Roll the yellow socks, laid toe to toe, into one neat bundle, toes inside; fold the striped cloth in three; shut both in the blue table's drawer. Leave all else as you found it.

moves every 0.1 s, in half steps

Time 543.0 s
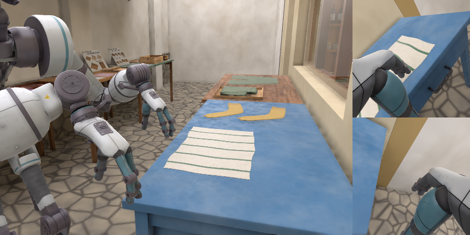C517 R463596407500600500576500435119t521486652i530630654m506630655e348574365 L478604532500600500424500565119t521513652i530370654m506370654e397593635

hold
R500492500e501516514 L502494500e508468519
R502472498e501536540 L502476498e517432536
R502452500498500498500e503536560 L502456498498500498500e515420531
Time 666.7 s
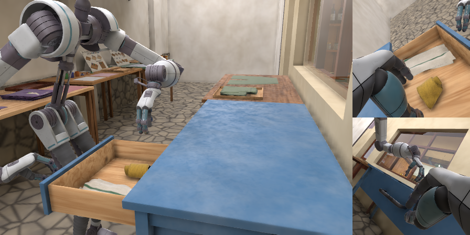C517 R375640505567564537556423531006t521545653i530571655m506572654e270574552 L465606549500600498521501598076t521490653i530394655m506394654e494562686

L549430596e508432598
L546438593
L532460561
hold
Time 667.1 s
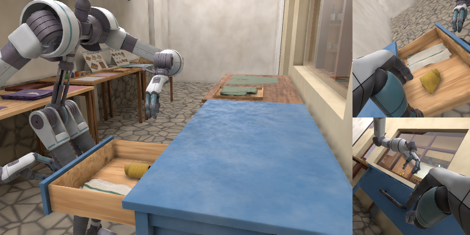C517 R375639505567564537556423531006t521545653i530571655m506572654e270574552 L473594567500600499521501598076t521490653i530394655m506394654e494551704

L502500501
hold
hold
hold
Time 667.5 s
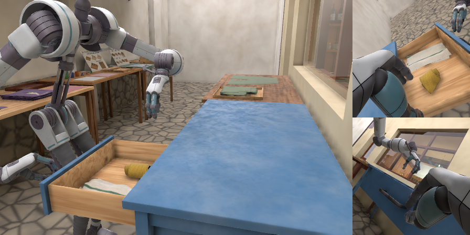C517 R375640505567564537556423531006t521545653i530571655m506572654e270574552 L474594566500600499521501598076t521490653i530394655m506394654e494550704

L501500502
L499500502
L499500502
hold
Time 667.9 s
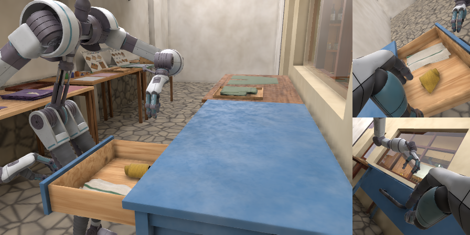C517 R375640505567564537556423531006t521545653i530571655m506572654e270574552 L473594567500600499521501598076t521490653i530394655m506394654e494550705

hold
R517500495
R536498489
R544498485
R538500487501502502500 L502500499
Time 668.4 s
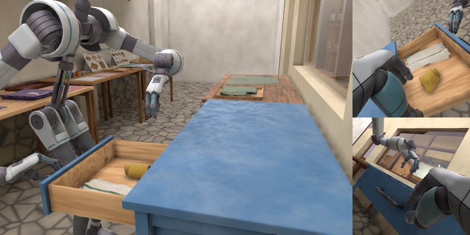C517 R380639504567564537556423531006t521545653i530571655m506572654e272576550 L473594567500600499521501598076t521490653i530394655m506394654e494550705

R542500488e515514479
R554500486e519518472
R579502477500500500500e534530459
R601504468m499507503e546540449
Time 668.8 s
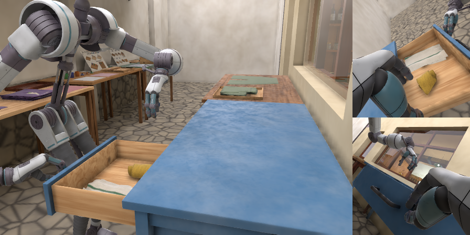C517 R389639501568564537556423531003t521545653i530571655m507566652e276580545 L473593567500600499521501598076t521490653i530394655m506394654e494550705

R613504465m499508504e553542445
R613504465m498509504e554542443
R611502466m498509504e559540443
R611502466m498510504e562538442
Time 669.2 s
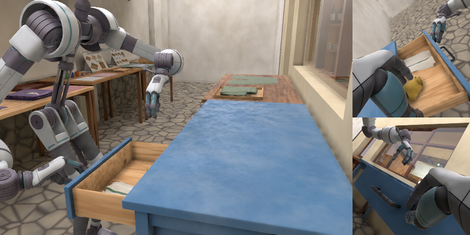C517 R410639495568564537555423531004t521545653i530571655m506568653e286588535 L473594567500600499521501598076t521490653i530394655m506394654e494550705

R613500465m498510504e565536444
R613502465e567534443
R613502465m498511504e572532446
R613500465m498511504e574528447
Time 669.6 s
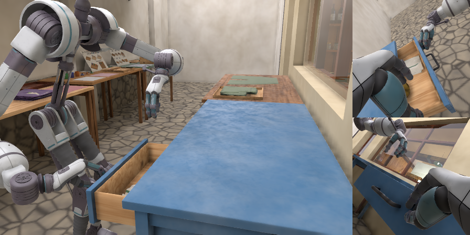C517 R430639489568564537555423531005t521545653i530571655m506569654e300595524 L473594567500600499521501598076t521490653i530394655m506394654e494550705

R611500466e579526448
R611500466m498511504e579524448
R611500466m498511504e581522449
R609500466e584520453
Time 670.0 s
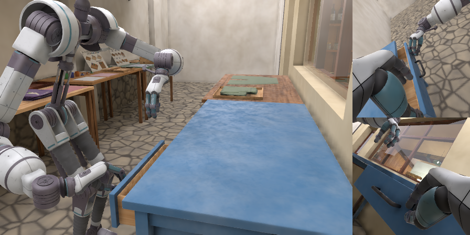C517 R450639483567564537555423531005t521545653i530571655m506570654e315600515 L473594567500600499521501598076t521490653i530394655m506394654e494550705

R603500468m497512504e581516458
R594498471e577512463
R578498475e564508469
R561498480e549506475
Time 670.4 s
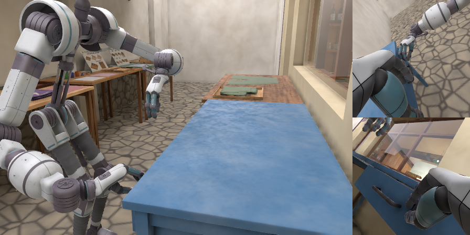C517 R467640478567564537556423531006t521545653i530571655m505571655e329603508 L473594567500600499521501598076t521490653i530394655m506394654e494550705

R538498487e529502485
Re516500491
R524498491m497513503
Rm497515504
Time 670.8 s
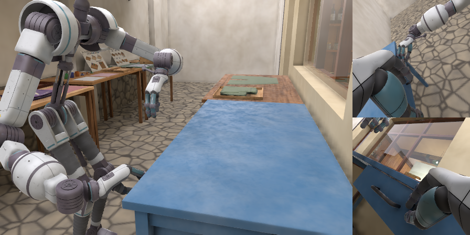C517 R469639477569563537554422532004t521545653i530571655m506568654e332604508 L473593567500600499521501598076t521490653i530394655m506394654e494550705

Rm497516504
Rm497517504
R517500493m496518505
R507498496m496519505
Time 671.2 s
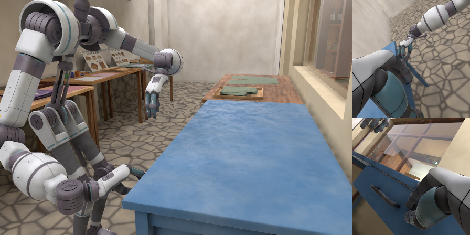C517 R469639477569562536554422532004t521545653i530571655m506567653e332604509 L473593567500600499521501598076t521490653i530394655m506394654e494550705

R499498498m496519505
R494496500t500499500m496519505
R480496504t500496500i500504500m497521504
R465496510t500493500i500507500m497522502
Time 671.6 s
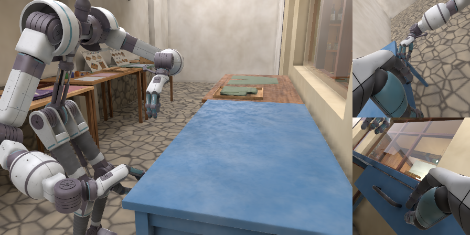C517 R467640478568564536556423531013t521543653i530572654m504581657e329603509 L474594567500600499521501598076t521490653i530394655m506394654e494550705

R447498517t500490500i500510500m498519499
R431500522t500489500i500511500m502505497e437486520
R425500522t500489500i500511500m504497498e432484526
R423500522t500489500i500511500m503496499e436484529
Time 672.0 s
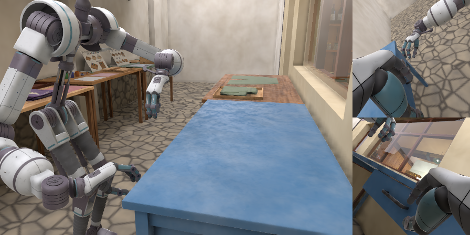C517 R454639482567565536557424531039t521531653i530586654m504595655e317600513 L474594567500600499521501598076t521490653i530394655m506394654e494550705

R423500522t500489500i500511500m501501499e439484534
R425500522t500490500i500509500m500505499e441482534
R446500516e459486524
R475500507
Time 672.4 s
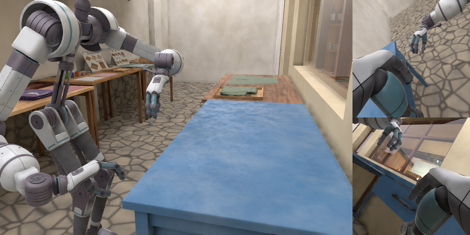C517 R440639486567564536557424531058t521519653i530597654m505598654e306597520 L473594567500600499521501598076t521490653i530394655m506394654e494550705

R496500501
hold
hold
hold
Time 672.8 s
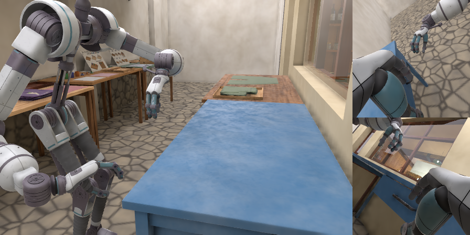C517 R439639486567564537556423531060t521518653i530598654m505598654e306597520 L474594567500600499521501598076t521490653i530394655m506394654e494550705

hold
hold
hold
hold
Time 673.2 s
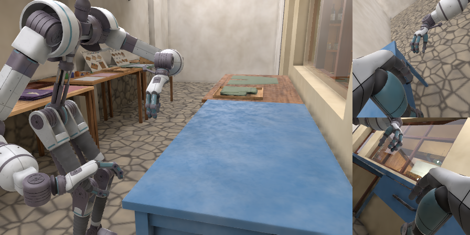C517 R439639486567564537556423531060t521518653i530598654m505598654e306597520 L473594567500600499521501598076t521490653i530394655m506394654e494550705

hold
hold
hold
hold
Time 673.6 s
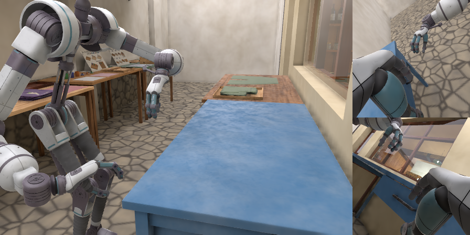C517 R439639486567564537556423531060t521518653i530598654m505598654e306597520 L473594567500600499521501598076t521490653i530394655m506394654e494550705

done
